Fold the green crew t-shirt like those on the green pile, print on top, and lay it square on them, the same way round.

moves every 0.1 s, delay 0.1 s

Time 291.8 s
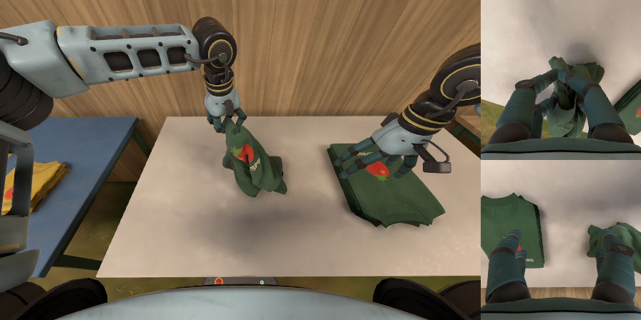C552 R578579309500600500400500500112t519434631i519566631m481566631r481434631e625539251 L489576346503599517588490547000t519501631i519492633m481502628r481521629e422522299 E500552

L498457498516511497500
L498457498517511497500
L498456498517511497500r500461477
L498456497517511498500
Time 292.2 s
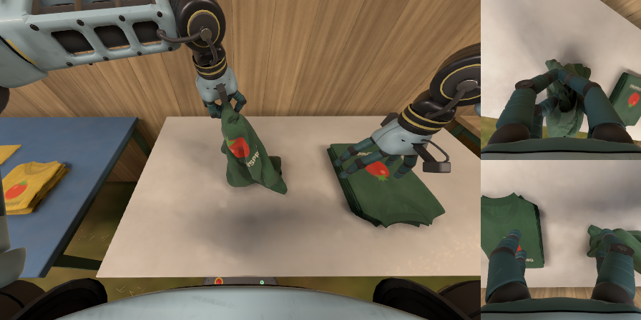C552 R578579309500600500400500500112t519434631i519566631m481566631r481434631e625539251 L489562346509593535592479532000t519501631i519492633m481502628r481522630e416516293 E500552

L498457497516511498500e487488484
L499457497516511498500
L499457497516511498500
L498457497517511498500
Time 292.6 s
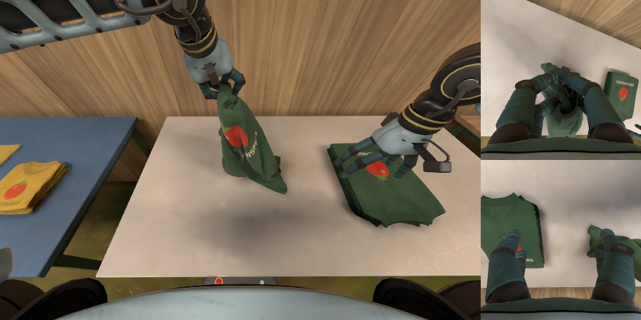C552 R578579309500600500400500500112t519434631i519566631m481566631r481434631e625539251 L489547346516585550595472516000t519501631i519492633m481503628r481522630e411512288 E500552

L498457498517511498500m500532470
L497457498517511497500
L498457498516511497500
L498460498515510498500
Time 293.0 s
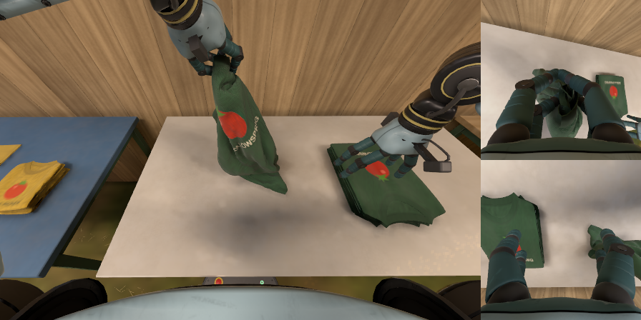C552 R578579309500600500400500500112t519434631i519566631m481566631r481434631e625539251 L489532346526573563595469498000t519501631i519492633m481503628r481522630e407510284 E500552

L499471498511507499500
L499485498506504499500
hold
hold
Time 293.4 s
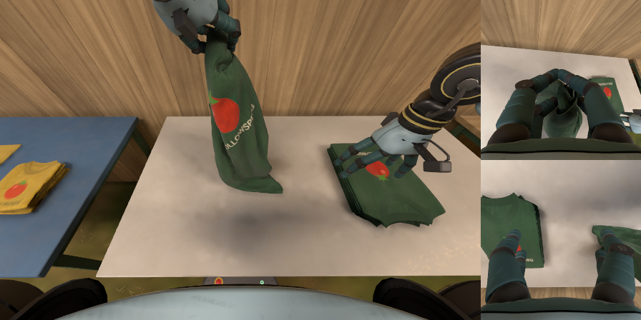C552 R578579309500600500400500500112t519434631i519566631m481566631r481434631e625539251 L489523346532565569594468487000t519501631i519492633m481503627r481522630e404510281 E500552

hold
hold
hold
hold
